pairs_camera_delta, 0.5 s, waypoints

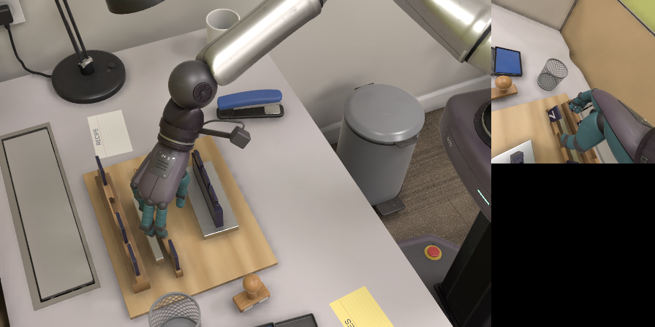R -129 89 1060, -3 62 78, -48 68 -56, 51, tips 15 14 125, 24 80 126, 6 80 126, -10 40 66, -21 39 60. Base. Camera 1006, 1 -63 -78

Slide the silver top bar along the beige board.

position x=-5 y=+32 z=+9 rotation rx=+0.0 ry=-3.4 rz=-4.3 grip=+1 thumb thumb_x=+0 thumb_y=+0 thumb_z=+0 index index_x=+0 index_y=+0 index_z=+0 middle middle_x=+0 middle_y=+0 middle_z=+0 ring ring_x=+0 ring_y=+0 ring_z=+0 little little_x=+0 little_y=+0 little_z=+0 | base forward=+0 left=+0 turn_left=+0.0
